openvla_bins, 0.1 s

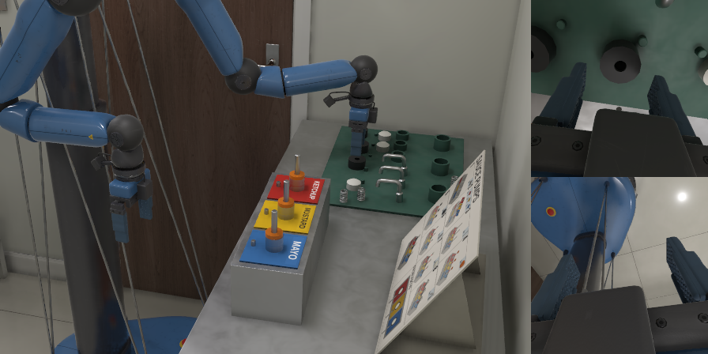R -291 105 1572, -1 88 47, -35 43 -83, 94. L 258 -88 1985, -1 88 47, -24 45 -86, 67. Base. Camera 925, 1 -88 -47

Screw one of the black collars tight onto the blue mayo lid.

128 128 128 128 128 128 255 128 136 132 128 128 128 182 128 128 128
